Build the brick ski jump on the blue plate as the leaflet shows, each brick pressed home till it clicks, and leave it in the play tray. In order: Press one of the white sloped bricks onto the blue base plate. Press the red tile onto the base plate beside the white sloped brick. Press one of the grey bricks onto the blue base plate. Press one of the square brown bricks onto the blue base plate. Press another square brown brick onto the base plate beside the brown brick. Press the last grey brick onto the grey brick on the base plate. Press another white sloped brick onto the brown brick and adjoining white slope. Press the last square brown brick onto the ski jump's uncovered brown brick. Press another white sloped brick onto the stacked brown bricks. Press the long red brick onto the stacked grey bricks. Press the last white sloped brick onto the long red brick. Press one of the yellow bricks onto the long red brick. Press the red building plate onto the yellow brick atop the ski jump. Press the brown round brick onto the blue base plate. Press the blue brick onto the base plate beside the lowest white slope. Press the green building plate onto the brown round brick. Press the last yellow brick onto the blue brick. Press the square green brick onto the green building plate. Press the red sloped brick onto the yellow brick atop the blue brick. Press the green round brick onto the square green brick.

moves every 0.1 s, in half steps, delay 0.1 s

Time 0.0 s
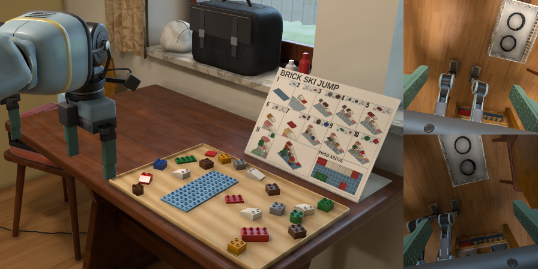C524 R455606449501600501569500427110e430549376 L386623527500600500569500427110e327578574

hold
B502502501
B508507503
B516514505
B524521507
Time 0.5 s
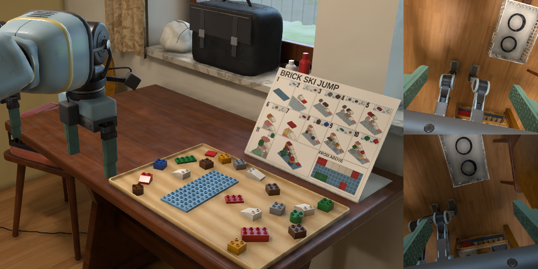C524 R455606452501600501569500428110e431549378 L386623529500600500569500428110e326578576

B530527510
B534530511
B536533512
B538534513
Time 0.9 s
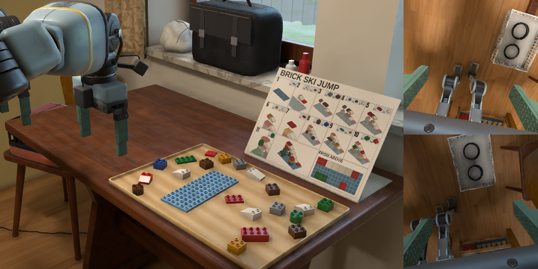C524 R456606475501600501571500430110e434549398 L385623550500600500571500430110e324578593

B537533512
B534531511
B530527510
B524521508
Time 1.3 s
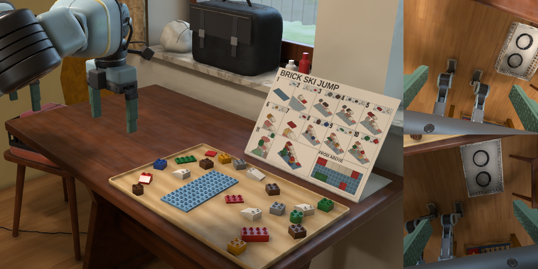C524 R457606502500600500574500432110e437549424 L383624574500600499574500432110e320578615

B517515506
B509508503
B505502502
B511498502
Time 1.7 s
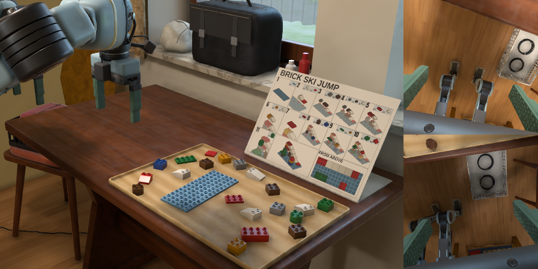C524 R457606513501600500575500433110e439549437 L382624584500600499575500434110e318578625

B523495505
B536494507
B547493509
B556492511
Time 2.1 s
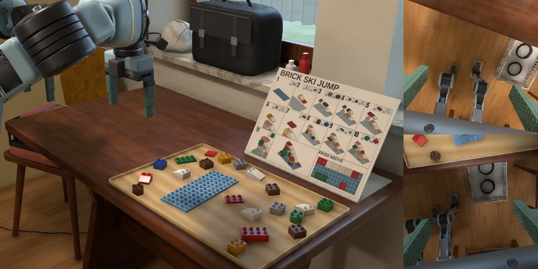C524 R465606522501600501576500435110e447549444 L389623591500600500576500435110e324578631

B560491512
B561490512
B560490512
B556491511
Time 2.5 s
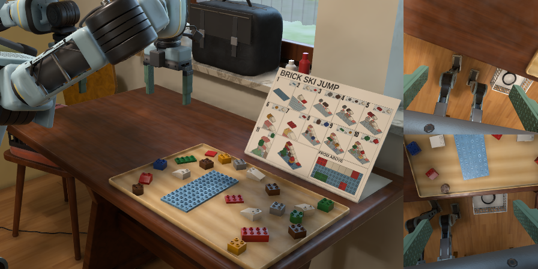C524 R485606545500600501578500437110e468549465 L407623611500600500578500438110e339578648

B550492510
B539494508
B528495506
B515497503
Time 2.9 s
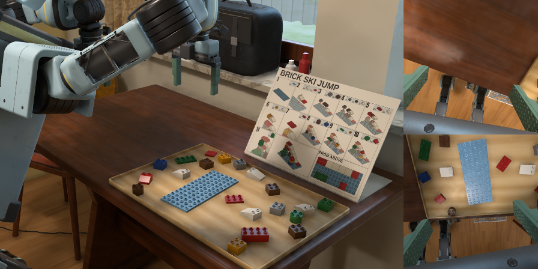C524 R500607563500600500580500440110e487549484 L420624628500600499580500440110e352578663

hold
hold
hold
hold
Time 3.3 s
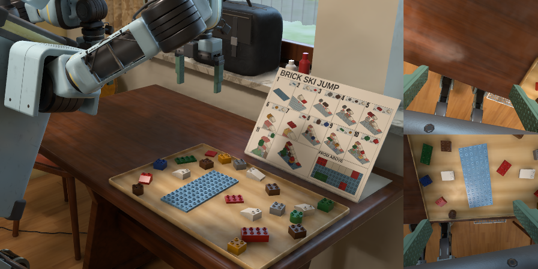C524 R501606564501600501580500440110e490549488 L420623628500600500580500440110e354578665

hold
hold
hold
R492528506500480500460
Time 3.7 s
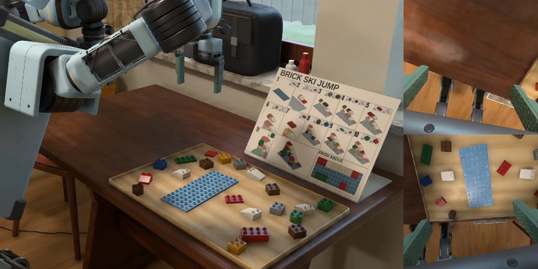C524 R501606564500600501580500440110e490549487 L421623629500600500580500440110e354578665

R488562516500460500460
R482592523500440500460
R477612528500426500460
R473620529500420500468
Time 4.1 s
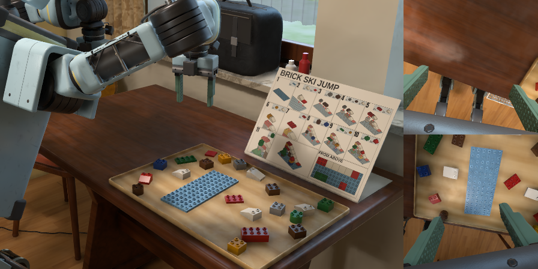C524 R498622568500600500596500471068e493553491 L421623629500600500580500440110e354578665

R473620529500418500500
R475622529500418500500
R477620530502420500500
R478608526501428502500
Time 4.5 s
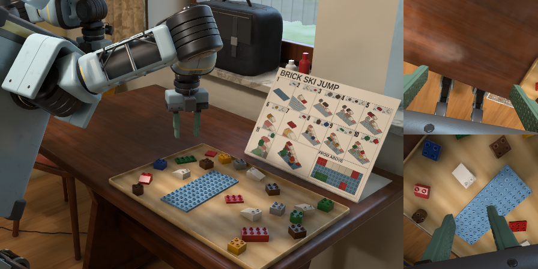C524 R493648575500600500595500532044e499559504 L421623629500600500580500440110e354578665

R481592522502438500500
R486566517502454500500
R491544512500470500500
R495522505500484498500
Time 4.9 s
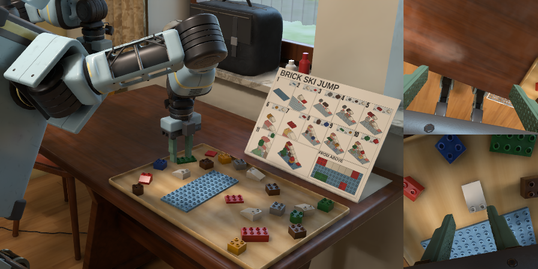C524 R489665579500600500575500566044e502566517 L421623629500600500580500440110e354578665

R500506502
R500500500
hold
R500504500
R504524507
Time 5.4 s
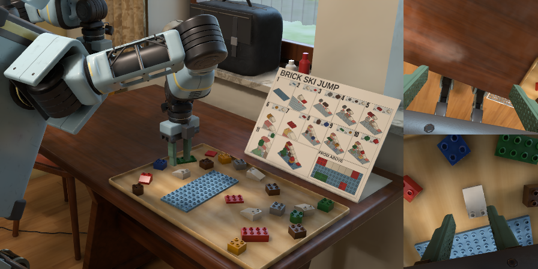C524 R488668579501600500570500571044e503567519 L421623629500600500580500440110e354578665

R507546514502500500500
R506548512
R501538504
R500520500
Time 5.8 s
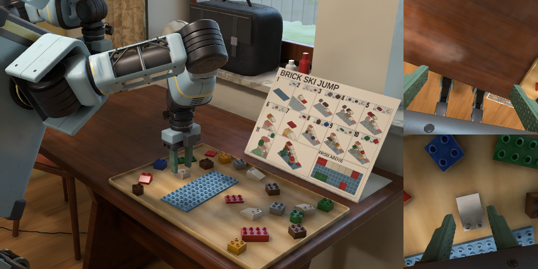C524 R489676581500600501570499571044e503571524 L421623629500600500580500440110e354578665

R500508498
hold
hold
R500500500500500500460
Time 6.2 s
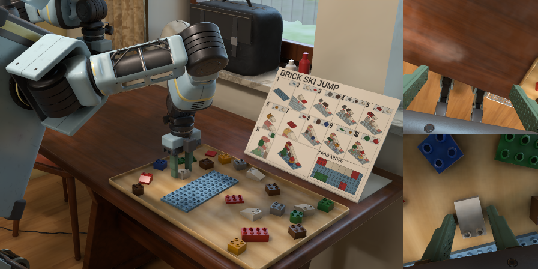C524 R489679581500600501570499571044e504572525 L420623629500600500580500440110e354578665

R500500500500500500460
R500500500500500500462
hold
hold
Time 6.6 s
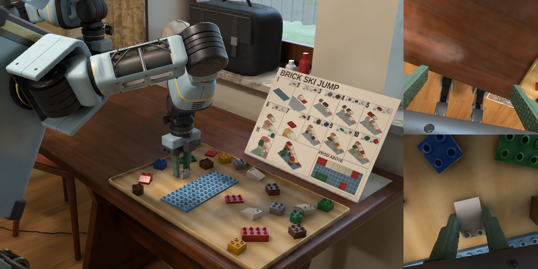C524 R490679581500600501570499571030e504572525 L421623629500600500580500440110e354578665

hold
R504482493500482500500
R509466479500462500500
R517466455500438500500
R525478436500416500500
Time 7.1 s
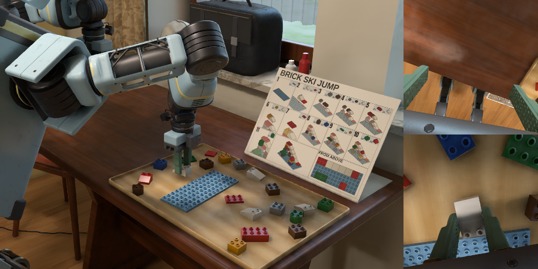C524 R491674578500600501555499584030e504571521 L420623629500600500580500440110e354578665

R531488429500406500500
R531494429498406500500
R528500431498408500500
R528502431500410500500e488536409
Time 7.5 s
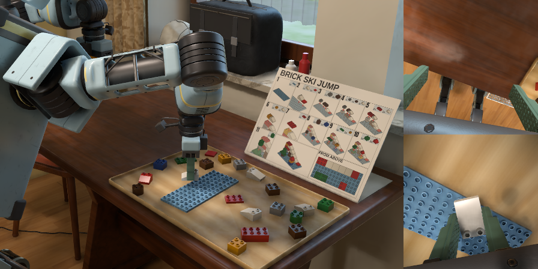C524 R497672563500600501488499599030e503572502 L421623629500600500580500440110e354578665

R527504436500416498500e484542408
R523506444500424498500
R516510458500442500500
R510514474500460500500
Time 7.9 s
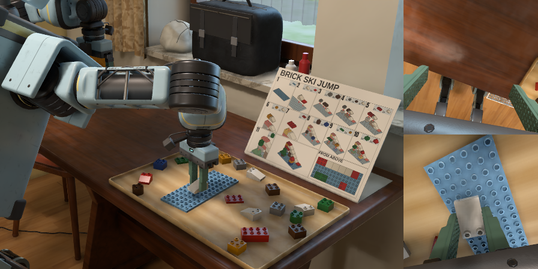C524 R503673549500600502434499576030e500580482 L421623628500600500580500440110e354578665

R507514487498478500500
R503510495498492500500
R500506500
hold
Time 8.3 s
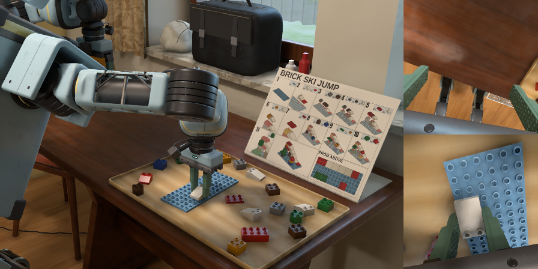C524 R504675547500600501424500565030e499583478 L421623629500600500580500440110e354578665

hold
R502500499
R502502499
R502506499
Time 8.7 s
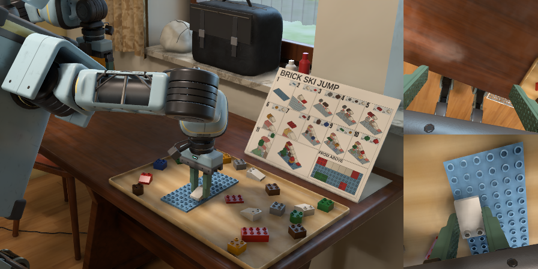C524 R504676547500600501424500565030e499583479 L421623629500600500580500440110e354578665

R502508499
R500514500
R500520500
R500524500500500500500
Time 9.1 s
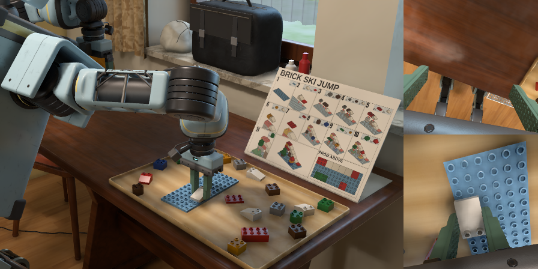C524 R504677546500600501424500565030e499583480 L420623629500600500580500440110e354578665

R500524500
hold
R500522498
R500512498
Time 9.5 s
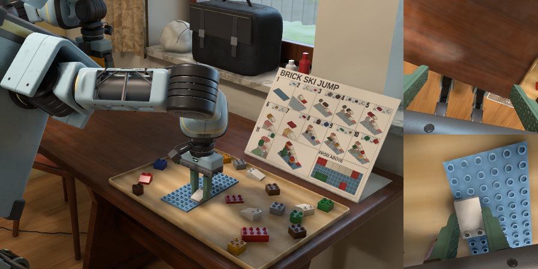C524 R504677546501600501424500565030e500582481 L420623628500600500580500440110e354578665

R500502498
R500500500
R498500500
hold
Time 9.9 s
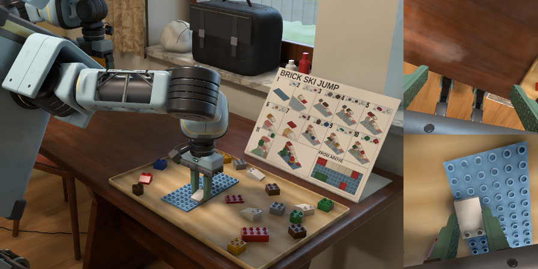C524 R505677547501600501424500565030e499583480 L421623629500600500580500440110e354578665

hold
R500500500500500500512
hold
hold
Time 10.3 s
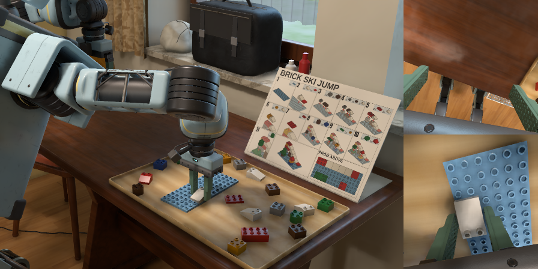C524 R504677546501600501424500565042e499583480 L421623629500600500580500440110e354578665

hold
hold
R501484502500502500500
R501460506500504500500
R502454525500528500500
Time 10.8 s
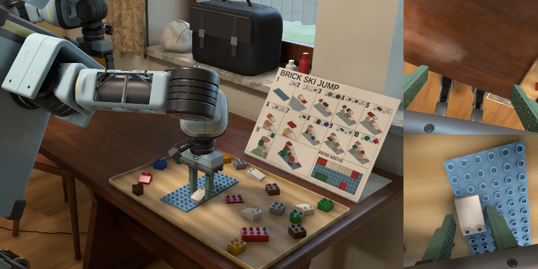C524 R505675547501600501425500566042e499583479 L421623629500600500580500440110e354578665

R507464551500564500500
R508480572498584501500
R506494579498590501500
R508500582500592500500
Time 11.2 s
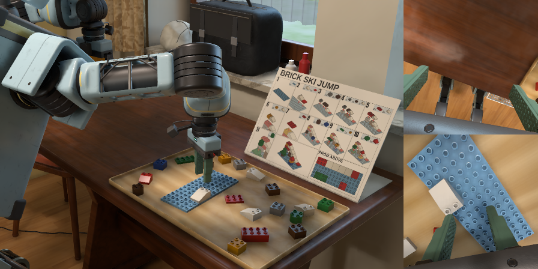C524 R506668559500600500464500593042e501574490 L420623629500600500580500440110e354578665

R508502580500592498500
R508504580500592498500
R508506580502592500500
R508506580502592500500
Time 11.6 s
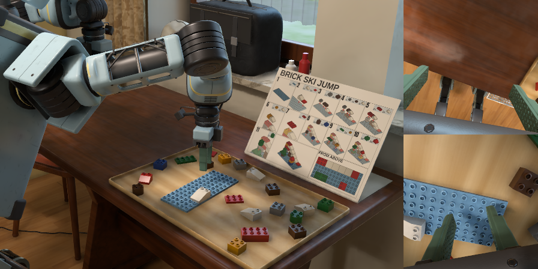C524 R507669577500600500533500595042e503569512 L420623629500600500580500440110e354578665

R508506580500592500500e495510577
R508504580500590498500e497526565
R508504580500590498500e501542549
R509506578500590498500e499546549
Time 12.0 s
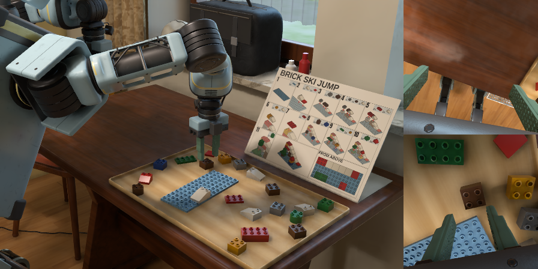C524 R509670594500600500586500552042e503571529 L420623629500600500580500440110e354578665

R509508578500592500500e493542558
R507504576502586499500e487528557
R506504565502574499500e486530550 Le500500500
R505504550500558498500e489530540
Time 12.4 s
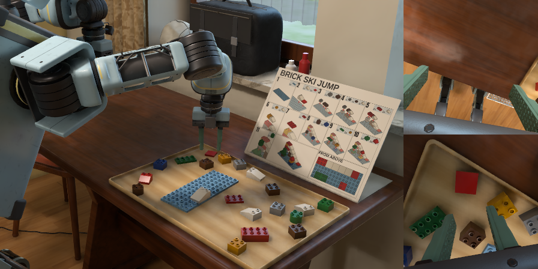C524 R511671611500600500599500488042e501580541 L421624629500600500580500440110e354578665

R505502534500540500500e493526521
R504500519502524500500e500524510
R503502507
hold
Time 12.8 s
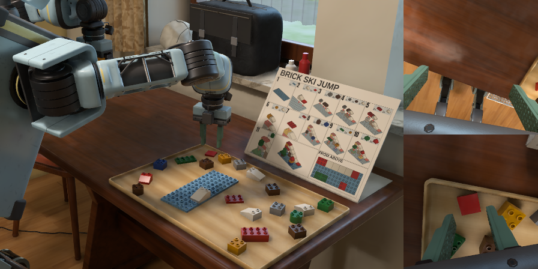C524 R511672618500600501593500462042e500586547 L421623629500600500580500440110e354578665

R500500500
hold
R500510502
R498526501e501524504
R498534501e501534502
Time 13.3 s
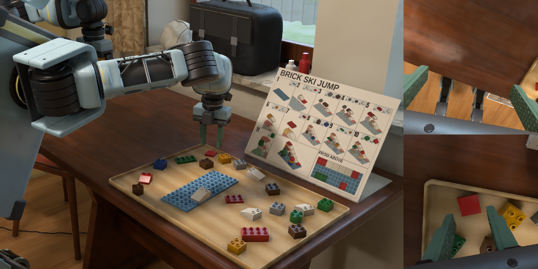C524 R511672618500600501593500463042e500587547 L420623629500600500580500440110e354578665

R500534500e500528500
R500522500500500498500e500518502
R500512500e500512502
R500506500
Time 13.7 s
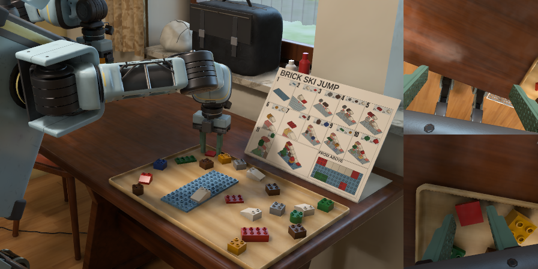C524 R511679618500600501593500463042e500593548 L421623629500600500580500440110e354578665

hold
hold
R500498500500500500460
R500498500500500500460
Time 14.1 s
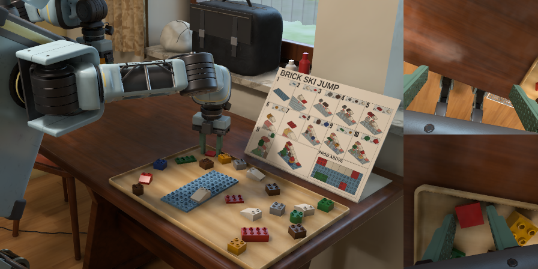C524 R511680618501600501593500463042e500593548 L421623629500600500580500440110e354578665

R500500500500500500460
hold
hold
hold
R498474491500502500500
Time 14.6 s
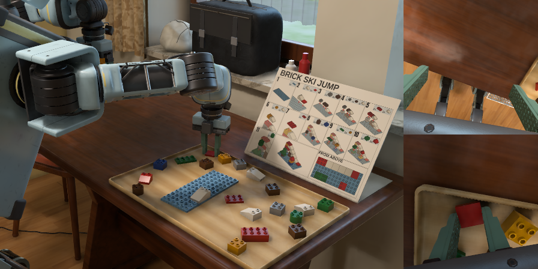C524 R511680618501600501593500463031e500593548 L420623629500600500580500440110e354578665

R494450474500504500500
R490448436500508500500
R482462399500512502500
R480478382500514502500
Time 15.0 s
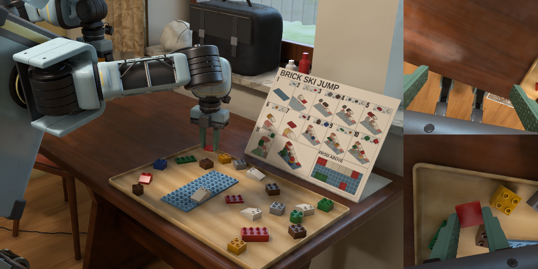C524 R509671608501600501591499459031e503587539 L420623629500600499580500440110e354578665

R479490378500514502500e519490381
R477496378500514502500e510504375
R477498376498514501500
R477498376498514500500
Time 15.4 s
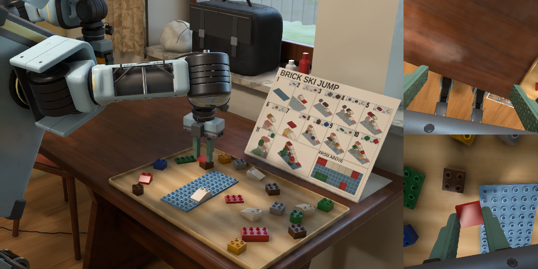C524 R505668582501600501586500449031e506584513 L421623629500600500580500440110e354578665

R477500376500514500500
R477500378500512502500
R479504378498512501500
R482510393498512500500
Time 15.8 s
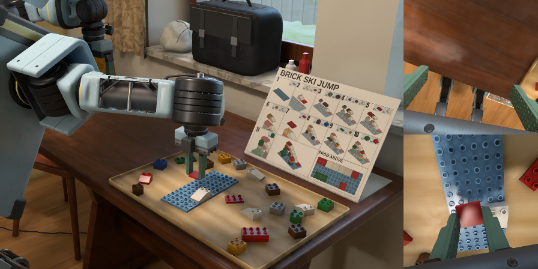C524 R500668555501600502581500441031e501588484 L421623629500600499580500440110e354577665

R483516412500510500500
R489524442500508502500
R495530470
R500522490498502500500
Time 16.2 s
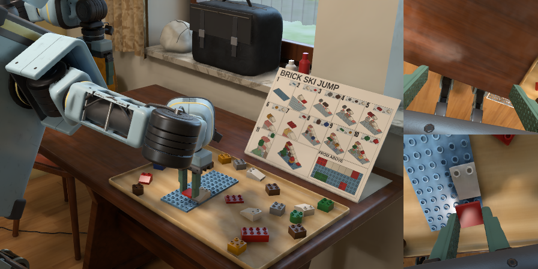C524 R497672538500600502576501436031e490599463 L420623628500600500580500440110e354577665

R501512496
hold
hold
hold
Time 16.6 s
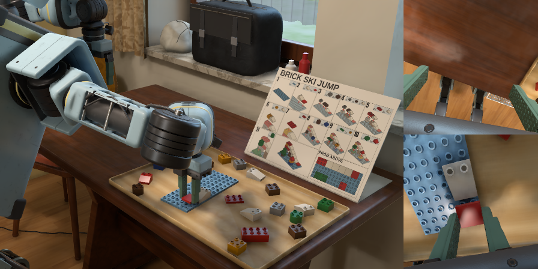C524 R497674537501600501576500435031e489599463 L420623629500600500580500440110e354577665

hold
R501506502
R501512504
R501512502
R501508502
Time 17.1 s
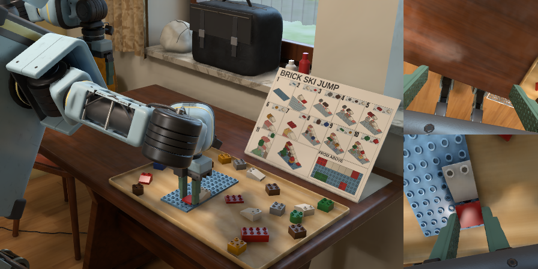C524 R497676538501600501576500435031e490598463 L420623629500600500580500440110e354577665

R500506502
R500508500
R500512500
R500518498
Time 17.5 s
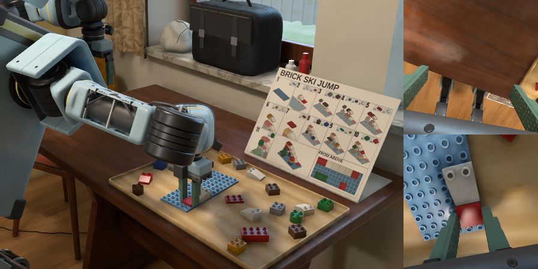C524 R497677538501600501576500435031e491598464 L420623629500600500580500440110e354577665

R500520498
R500518498
R500506498
R500500498
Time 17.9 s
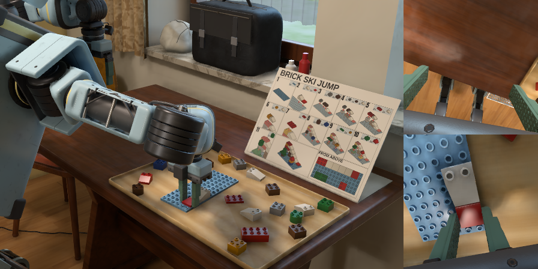C524 R497678538500600501576501435031e491598464 L420623629500600500580500440110e354577665

hold
hold
R502500500500500498510
R502500500500500498508
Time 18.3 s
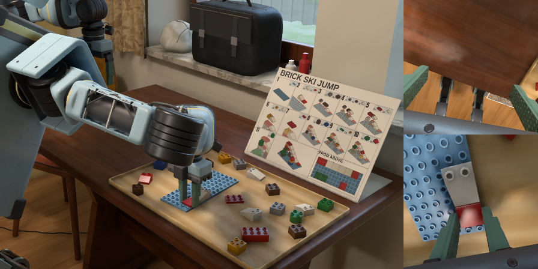C524 R497678538500600501576501435031e491598464 L420623629500600500580500440110e354577665

hold
hold
R500498500
R500486500
R500476500
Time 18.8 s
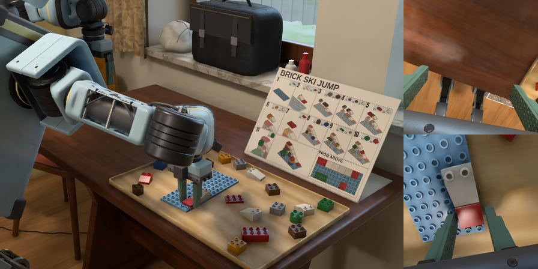C524 R497678538501600501576500435039e491598464 L420623629500600500580500440110e354577665

R501482502498500501500
R501496504
hold
R502500500
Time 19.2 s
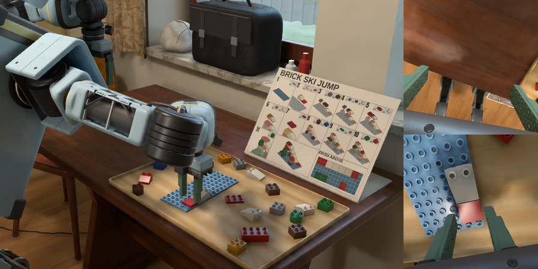C524 R497674539500600501576500435039e491598464 L420623629500600500580500440110e354577665

hold
R500500500500500500476
hold
hold
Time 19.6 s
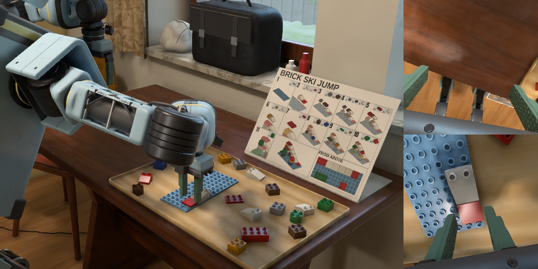C524 R497674539500600500576500435032e491598464 L420623629500600500580500440110e354577665

hold
R500504500
R500512500
R500518500
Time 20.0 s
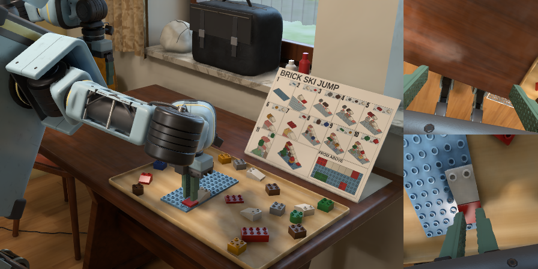C524 R497675539500600500576500435015e491598464 L420623629500600500580500440110e354577665

R500520500
R500518500
R500520498
R500522498
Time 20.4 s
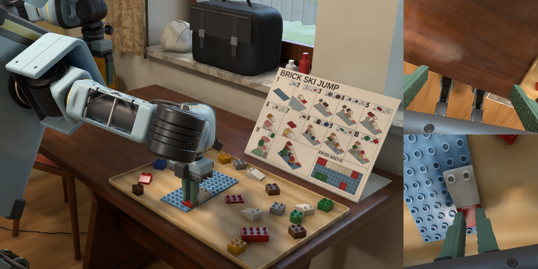C524 R497677539501600500576500435015e492597466 L420623628500600500580500440110e354577665

hold
R500518498
R500508498
R500502498
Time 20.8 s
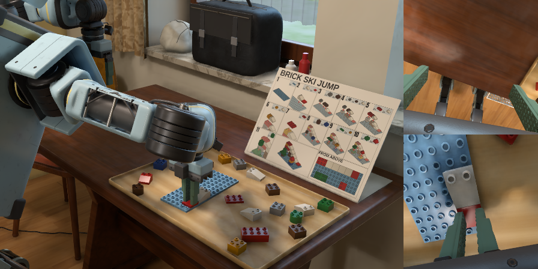C524 R497677539501600500576500435015e492597466 L420623629500600500580500440110e354577665

hold
hold
R511478498
R527456498500496500500
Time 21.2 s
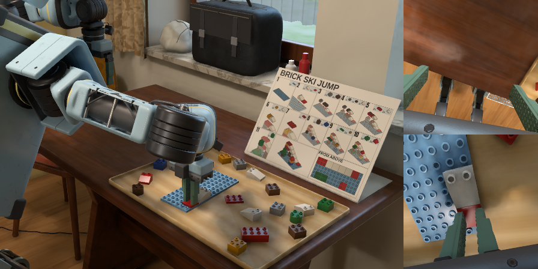C524 R498677539500600500576500435015e491598465 L420623629500600500580500440110e354577665

R565456494500492500500
R601474490500490500529
R617492490500488500500
R622504489500488500500
